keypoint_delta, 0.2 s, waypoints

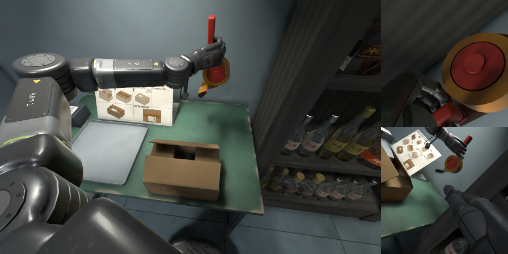R 412 341 74, -17 94 29, -48 -34 81, 28, tips 56 104 74, 26 141 100, 4 153 102, -18 144 97, -40 123 85. L 72 260 620, 7 0 100, -100 0 7, 16, tips 15 -31 124, 26 -62 125, 4 -62 125, -12 -61 121, -27 -60 109. Base. Head 31 46. Camera 1403, -1 74 67, 100 1 0

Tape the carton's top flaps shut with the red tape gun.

R502501501497498505502501497t500500500i501502497m500500500r500500500l500500500 L502500502515501498485501500t502461480i495523490m501514493r500505498l500502499 B493501507
